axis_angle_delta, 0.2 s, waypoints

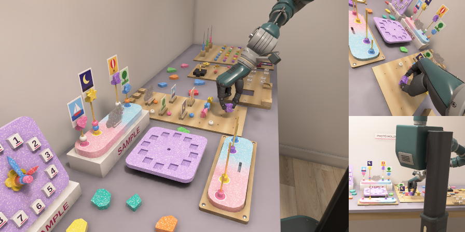R 329 -253 877, 0 9 -100, 100 1 0, 9, tips 15 29 125, 15 61 126, 7 45 63, -10 42 56, -22 42 51. Base. Camera 669 381 1255, -20 -83 -52, -97 23 1

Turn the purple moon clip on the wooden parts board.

position: 0.1 0.3 -0.2; rotation: 0.03 -0.01 1.00 9.6; gripper: 0.0; thumb: 0.1 1.4 -0.4; index: 0.2 -1.3 -0.4; middle: 0.0 0.0 0.0; ring: 0.0 0.0 0.0; little: 0.0 0.0 0.0
base: 0.0 0.0 0.0
